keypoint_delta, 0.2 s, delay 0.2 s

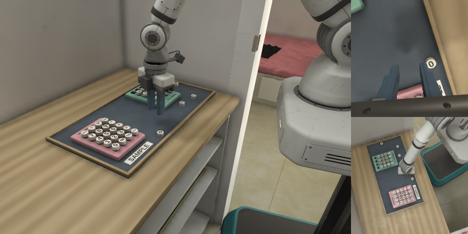R -43 406 731, 1 100 0, 69 0 -72, 30. Base. Camera 482, 2 51 86, 100 -4 0

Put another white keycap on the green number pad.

R516536461494500491506500504
